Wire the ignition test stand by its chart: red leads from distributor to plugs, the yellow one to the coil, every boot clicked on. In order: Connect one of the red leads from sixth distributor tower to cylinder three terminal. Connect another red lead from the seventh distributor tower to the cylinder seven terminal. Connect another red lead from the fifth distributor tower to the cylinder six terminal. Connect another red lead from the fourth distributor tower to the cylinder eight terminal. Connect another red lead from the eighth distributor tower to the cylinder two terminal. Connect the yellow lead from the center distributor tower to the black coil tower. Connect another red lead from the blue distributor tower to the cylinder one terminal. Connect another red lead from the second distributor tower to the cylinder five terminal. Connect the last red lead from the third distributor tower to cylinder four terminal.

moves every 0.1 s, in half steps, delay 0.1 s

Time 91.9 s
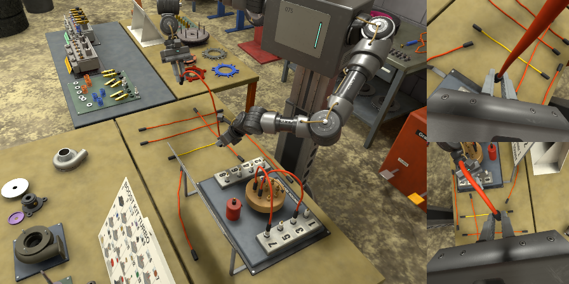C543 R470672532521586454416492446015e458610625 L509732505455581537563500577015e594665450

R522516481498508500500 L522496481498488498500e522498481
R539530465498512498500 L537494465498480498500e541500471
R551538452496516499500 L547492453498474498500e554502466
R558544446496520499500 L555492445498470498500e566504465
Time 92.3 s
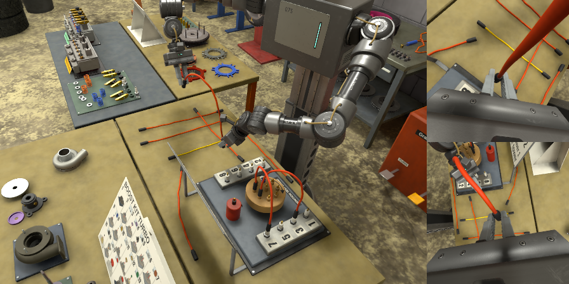C543 R475676527519585451413492452015e457613620 L514731500452582531555501583015e602665445

R559546444496522499500 L559492442498468498500e569504469
R561550444495522497500 L561492442496466501500e573502470
R563554443493522497500 L561490442496466501500
R565556443493524497500 L564490439498464500500
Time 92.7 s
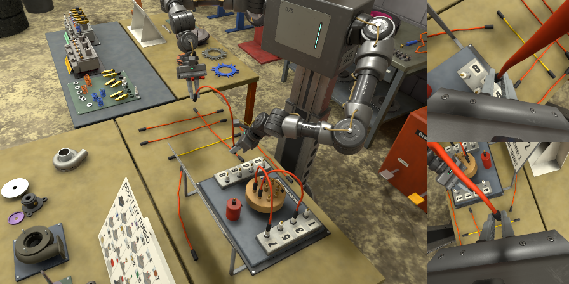C543 R485685517513584447407492464015e456618610 L524730490447583520537502593015e612665440

R563556443493524497500 L564488437498464502500
R562556446493522497500 L564488439499466504500
R558556448493522497500 L561488442497466505500
R559556450493520497500 L557490441497468505500
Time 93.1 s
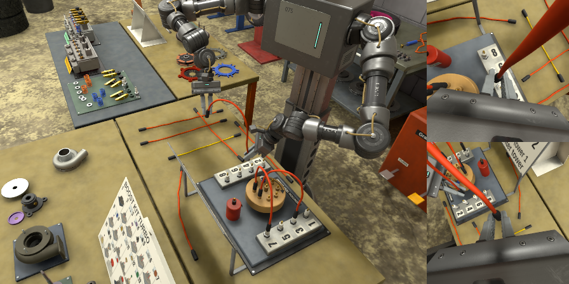C543 R498696505505581442402492480015e457629594 L537727477443582505513503599015e629665435

R557556451493520497500e531560426 L555490441499468506500e577492489
R559556450491522498500e536562431 L551490436500468508500e580490491
R560560448491522498500 L550492430498466509500e579490497
R564562447491522496500 L539496424498468511500e572492501
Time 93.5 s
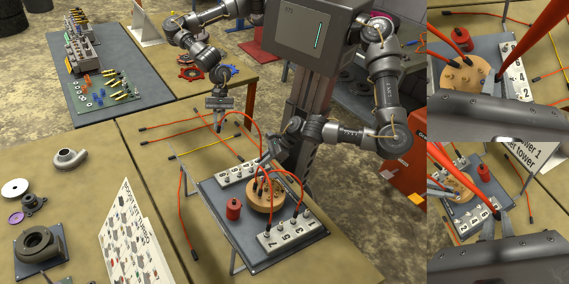C543 R510708495498578438400494495015e463642579 L549725465440579491490504599015e644664433

R562562447491522496500 L526498423500468510500e558496504
R559560450491520496500 L513498419500470510500e542496503
R553556454491518496500 L503498421498474511500
R546548459491516496500 L497500429498480509500
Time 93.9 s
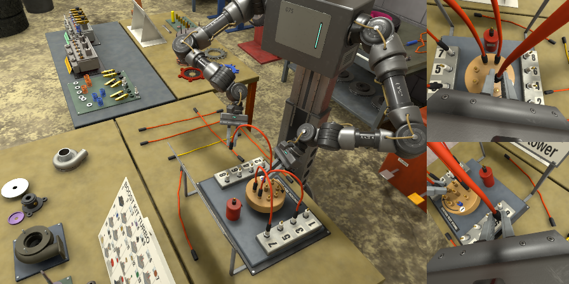C543 R522721484490575435401497511015e474657568 L555725449438575477468503595015e656662433

R540540467491514498500 L495498440500482508500
R527528476494510499500 L496498456499486506500
R517518486496506499500 L498500472
R507508492 L497500486500496502500
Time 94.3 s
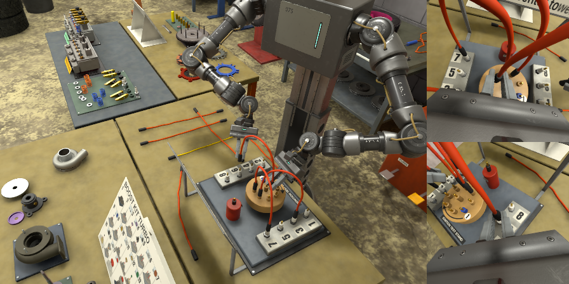C543 R531730476484572432402500522015e484667562 L554725436438571468456501590015e659662434

hold
L498498502500500500500
L500498502
hold
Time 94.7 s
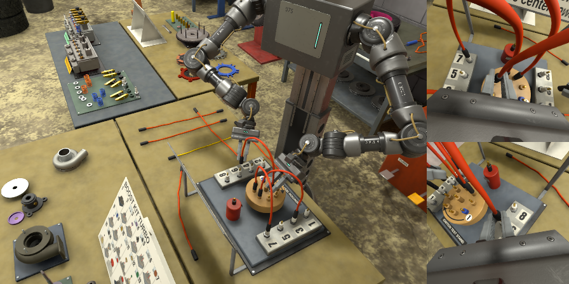C543 R532730476484571432403500522015e485667561 L554725435438571468455501589015e659662434

hold
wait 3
L498500502
hold
hold
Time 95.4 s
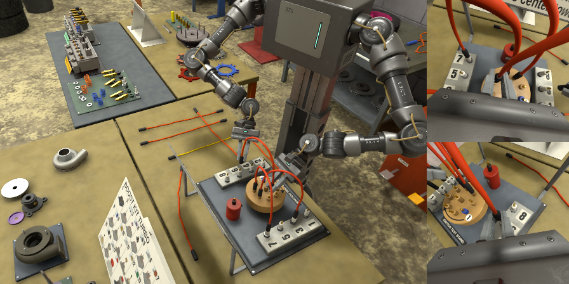C543 R532730476484571432402500522015e485667561 L554725435438571468455501589015e659662434

hold
R500510500e501494494 L498508500500500498500
R500520500 L498518500501500496500
R498526500 L497524503501500496500
R498526500 L498524502501500496500
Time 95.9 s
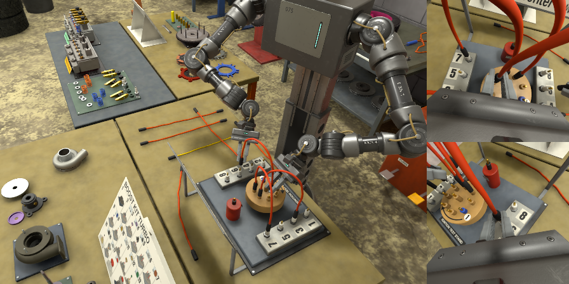C543 R531733476484571432403500522015e485666561 L553727435439572468455501589015e658663434

R498524502 L498522502
R500522502498500500500 L500520500
R500520502 L500520500
R500520500 L500520502
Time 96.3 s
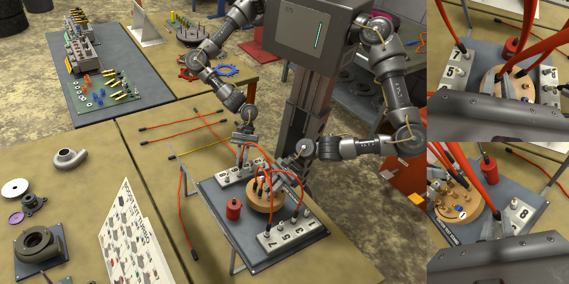C543 R531738476484571431403500522015e486667560 L553731435440573468455502589015e657665435

R502520500 L500522502
R502524500e507504492 L502528500
R500530500e507506494 L502538502e493510504
R500534500e508510498 L500544502e491512504
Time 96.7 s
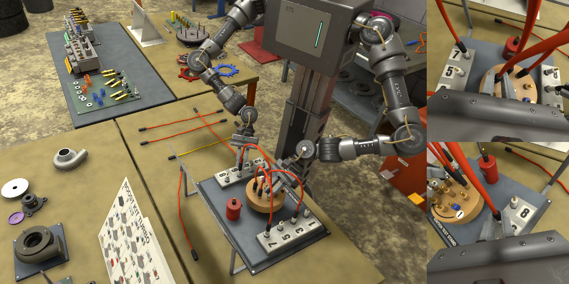C543 R531740476483569429403500523015e487667559 L553734435439572466454503589015e657667436

R500534500e507510503 L498538502
hold
hold
hold
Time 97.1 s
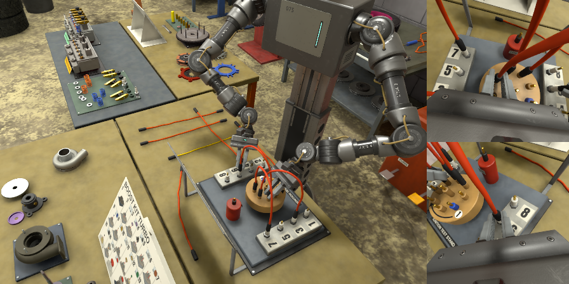C543 R531742476483569429403500523015e488668559 L553735435439572467454502589015e656667437

hold
R502512500 L498512502
R502500500 L498498502
R500496500 L498496502
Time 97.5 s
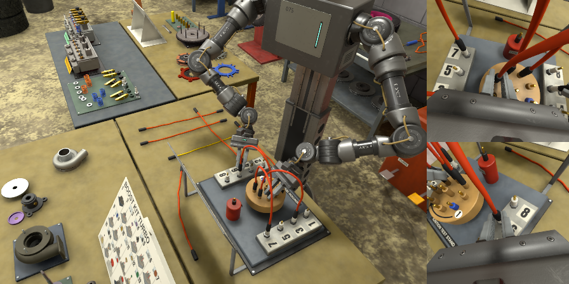C543 R531742476484570430403500523015e487668559 L553735435440573468455502589015e656667436

hold
hold
hold
hold
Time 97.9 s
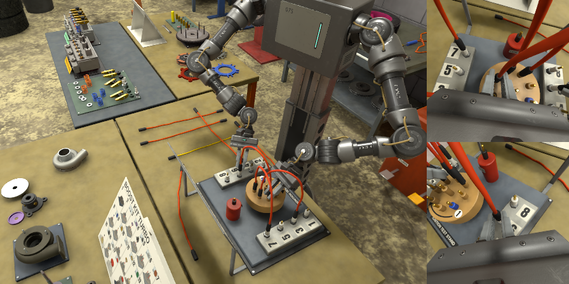C543 R531741476484571431403500522015e487668560 L553735435440573468455502589015e656667436

R502496500500500500513 L498494502500500500510
L498494502500500500509
hold
L500496502500500502500
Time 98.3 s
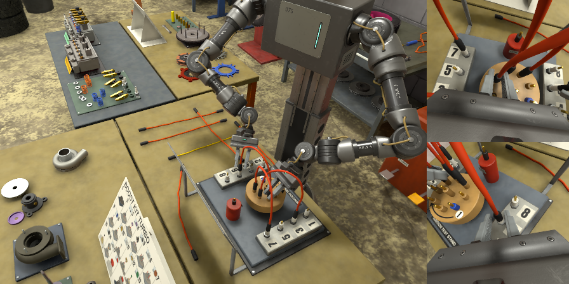C543 R531741476484571431403500522028e487668560 L553735435440574468455502589023e656666436

hold
hold
hold
hold
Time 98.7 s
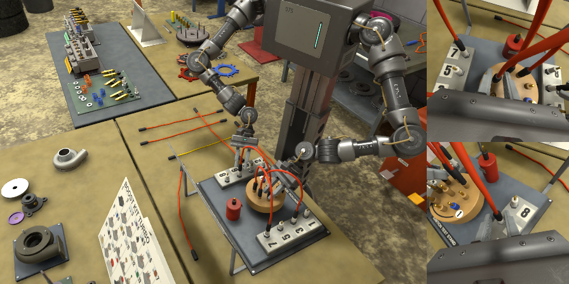C543 R531741476484571431403500522028e487668560 L553735435440573468455501589024e656666436

L500500502
hold
hold
R502492510 L507494503
R502482520 L514486507
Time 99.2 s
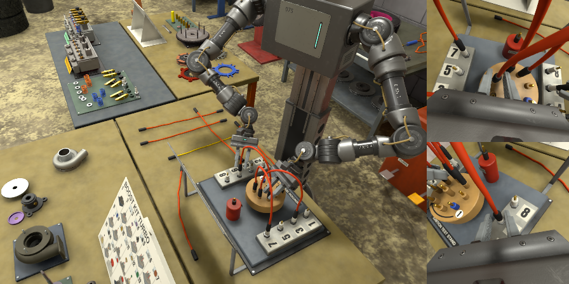C543 R531741476484571431403500522028e487668560 L553735435440573468455501589024e656666436

R501468533500498502500 L525472513
R497462544501496506500e471478519 L537462519
R476470548505490515500e465468516 L544460525
R451486548510482526500e461460517 L549466526
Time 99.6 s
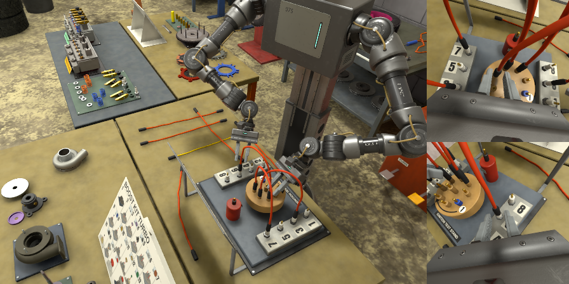C543 R531735482484571431402498521028e483666563 L558730438440573468455501589024e661663435

R424502545516476537500e460452515 L539480520
R409512544520472545500e459444511 L525490513
R403516544520468547500e466444505 L512498508
R401516544522468546500
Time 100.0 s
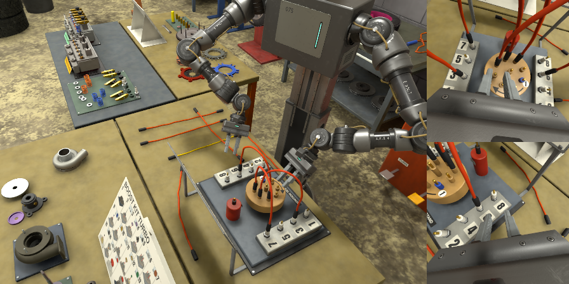C543 R518734491477573435404474504028e475656565 L566725442440573468455501589024e668660435

R401514544524468546500e471466527 L500500500
R404516546526468545500e471484547
R404518546528468543500e474498561
R405516545527468541528e477502564
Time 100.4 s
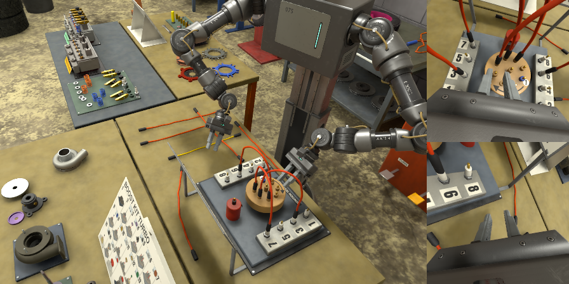C543 R498738500468574441419446477028e469648571 L566725442440573468455501589024e669660435

R407516543527468539500e480502560
R411514540527470537500e484498550
R411514542530470536500e486492540
R407514543531468538500e488492539
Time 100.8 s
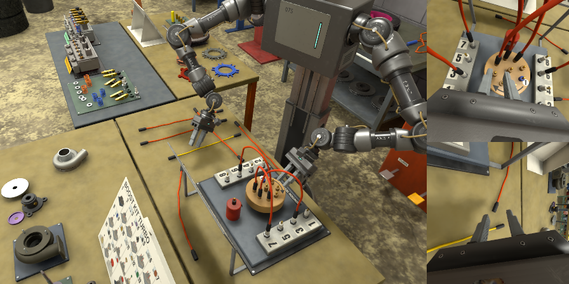C543 R480741509460575447444434449045e465648582 L566725442440573468455501589024e669660435

R404516546533468538500e489496543
R404516546534468535500e493500541
R405514545536468535500e493496532
R404514546538468535500e494496530
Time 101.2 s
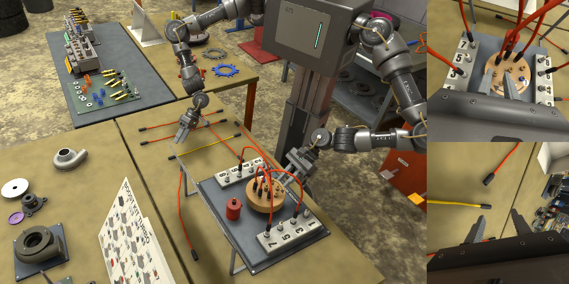C543 R461744518451575455475438425056e463647591 L566725442440573468455501589024e669660435

R405514543538468533500e497502525
R404514546539468530500e497500523
R405514543539468530500e500502516
R405514545539468530500e500500508
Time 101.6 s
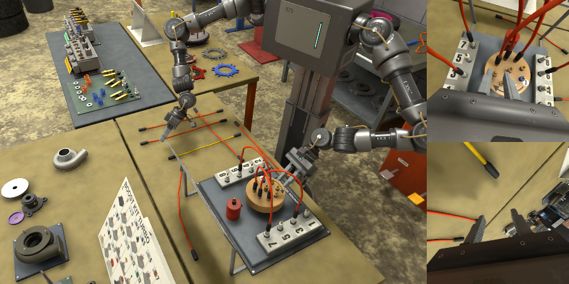C543 R441747527444574463506459409056e462647596 L566725442440573468455501589024e669660435

R407514545541470528500e501504506
R413512542540472524500e503510503
R433510531531480518500e505512505
R456506522521486512500e502508502
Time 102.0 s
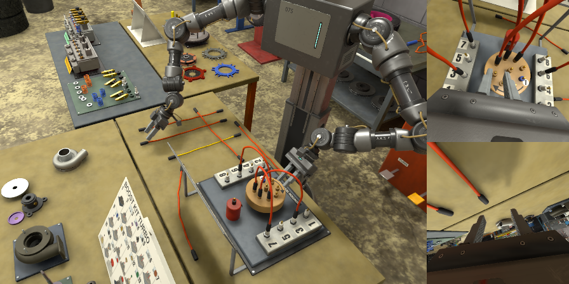C543 R422750536437572471531489406056e462648597 L566725442440573468455501589024e669660435

R478502511510492506500
hold
R500498500500500502500
hold
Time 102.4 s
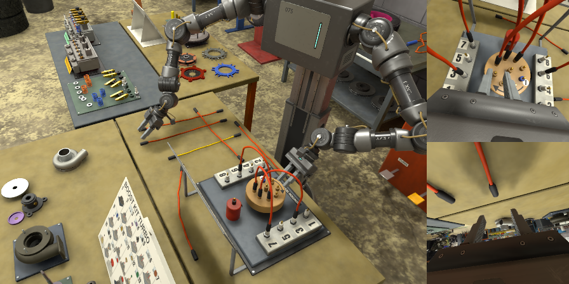C543 R416751539435571473538500408056e462649598 L566725442440573468455501589024e669660435

hold
hold
R502514500500500498476
R504530499500498498500
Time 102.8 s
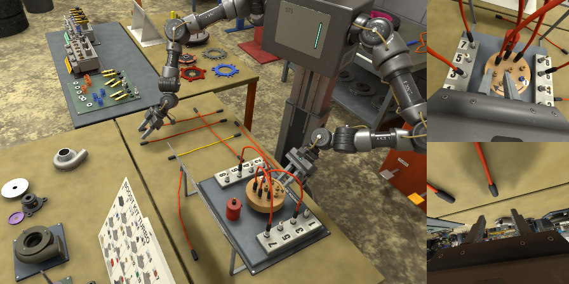C543 R416751539434570473538500408056e463649597 L566725442440573468455501589024e669660435

R506544499500496500500
R506552499500494500500
R503550497
R502542500
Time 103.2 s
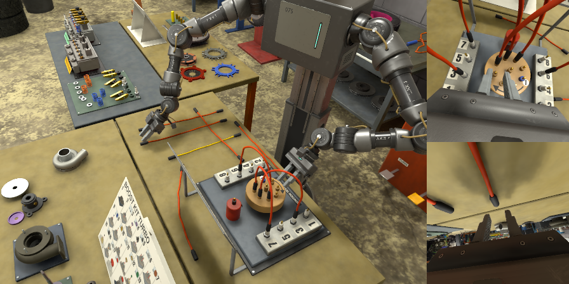C543 R417759538435571471540500408032e465655595 L566725442440573468455501589024e669660435

R502530500e520532496
R502522502e516526500
R500512502e509516502
R500504500
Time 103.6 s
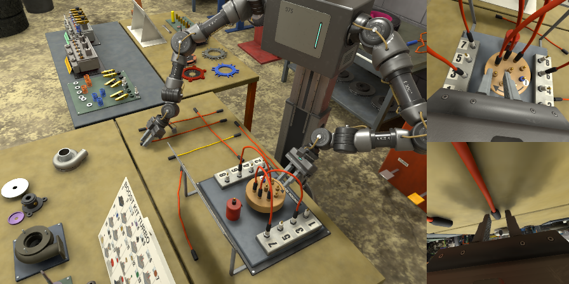C543 R417766538436571471541500409032e469662593 L566725442440573468455501589024e669660435

hold
R500502500500500500468
hold
hold
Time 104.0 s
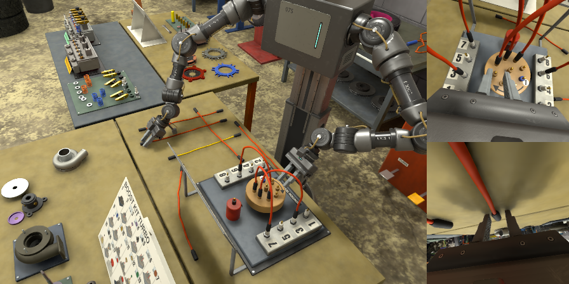C543 R417766538436571471541500409030e469662593 L566725442440573468455501589024e669660435

hold
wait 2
R500498498
R502490498500500498500
R507478496497502497500
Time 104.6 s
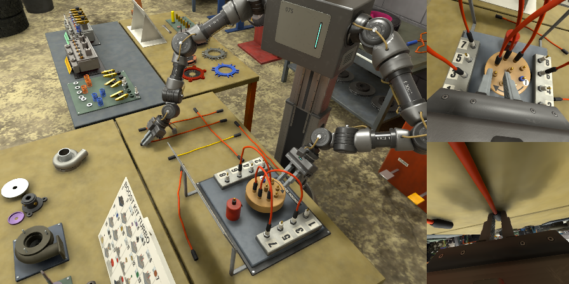C543 R417766538436571471541500409015e469662593 L566725442440573468455501589024e669660435

R511466495496502493500
R517456492493504487500
R521446491492506481500
R526436488489510478500
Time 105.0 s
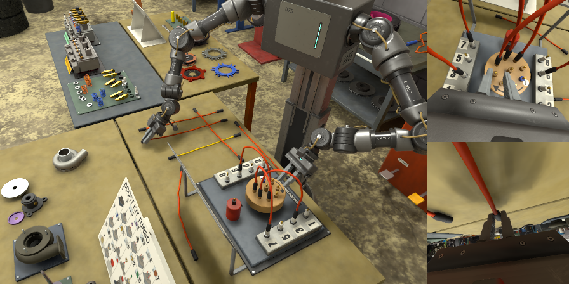C543 R419760537439573470539495408015e466656597 L566725442440573468455501589024e669660435

R530428487488512472500 L498500502
R537416484486516466500 L495500513500504498500
R541408483486518462500e479436533 L490500527502510498500
R543404482485520458500e481436527 L481500545501516496500
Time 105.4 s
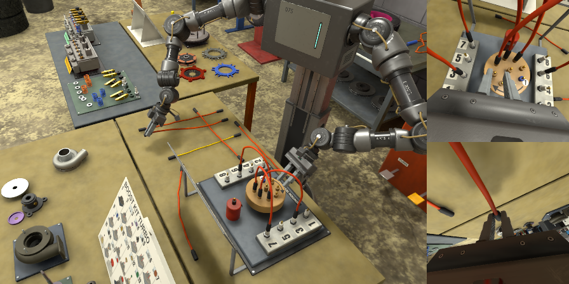C543 R426746535450581468529481406015e461646605 L566725443440574469456502590024e668661435

R545404482486522454500 L474502561501522494500
R547404481487524452500 L468502577501526494500
R547404480489524451500 L465500581503530493500
R547404481491526451500 L465498581503530493500e437510493
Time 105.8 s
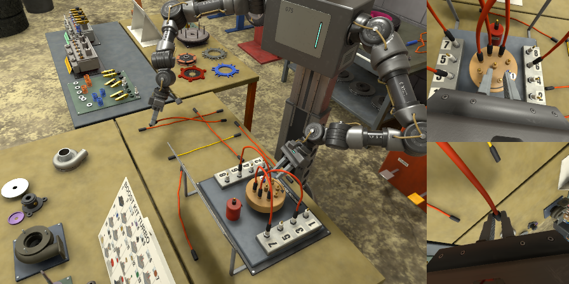C543 R435726531471589465507465406015e458634610 L561725454439576478469502595024e662663435

R551404479493526448500 L464498580503528495500e433508494
R553404480497526449500 L464498580501528496500
R553404480499526451500 L462496580501530496540
R555402478501526451500e493456479 L460494578502530498540
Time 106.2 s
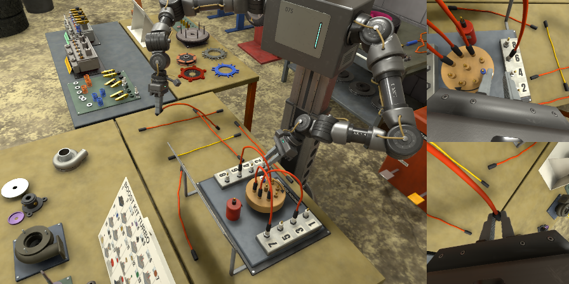C543 R445707527495593463478463410015e456625611 L554725471438578491489502599024e649665434

R555406478504524452500 L459492573503528497540
R553410478505522456500 L454490571504528499540
R549420479506520460500 L450486570502530500540
R541432483505516466500 L449486568502530500537e421494511
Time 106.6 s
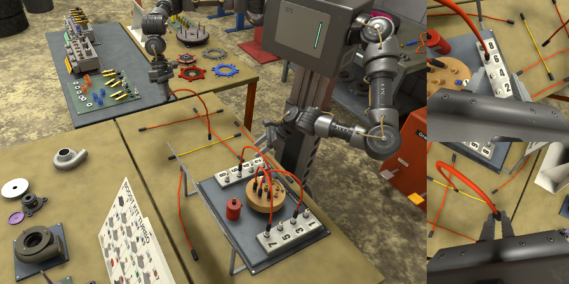C543 R456686522520591463451477416015e455616607 L544723488439579507512500599070e630667436

R536442486506514472500 L454486561502526500500e428492510
R530454487505510478500 L465490547502520502500e447494512
R525464491504508483500e498478490 L476492532502514502500
R519474492502504489500e499476496 L489496515
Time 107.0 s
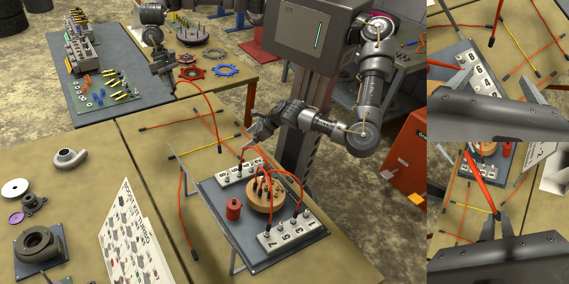C543 R462676520532588464441489420015e455613604 L536721498441579517527500596099e620666438

R513484495501502494500e498484500 L497498505500502500500
hold
hold
R498498500500500498500
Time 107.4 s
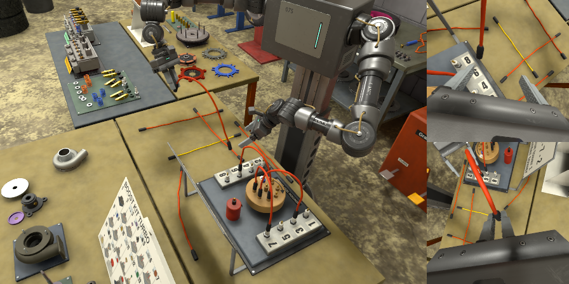C543 R465672519536586464439493421015e455610604 L534720500441579519530499595099e617666439

hold
hold
R502500500
hold
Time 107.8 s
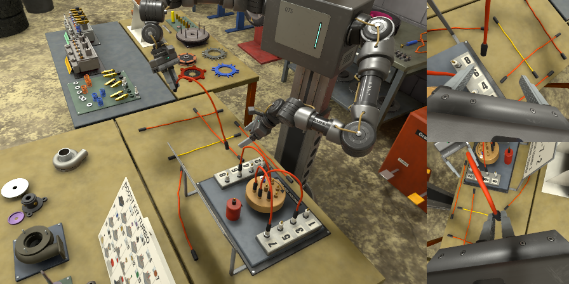C543 R465672519537586464439493421015e455610604 L534720500441579519530499595099e617666438

hold
hold
hold
hold
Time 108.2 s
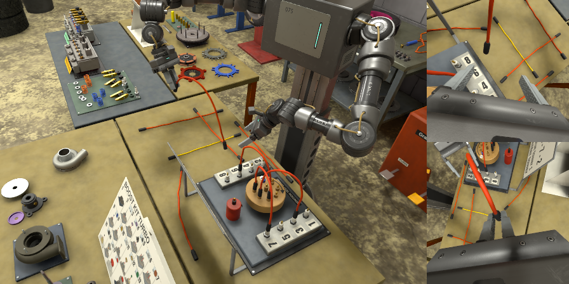C543 R465672519537586464439493421015e455610604 L534720500441579519530499595099e618666438

hold
hold
hold
hold
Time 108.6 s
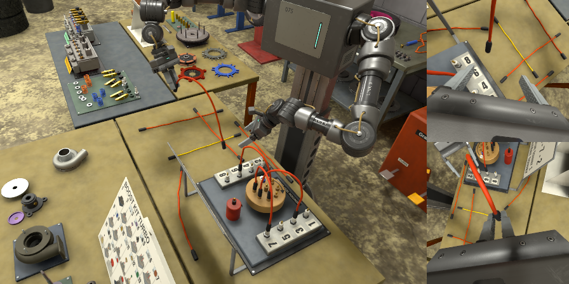C543 R465672519537586464439493421015e455610604 L534720500441579519530499595099e618666438

hold
hold
hold
hold
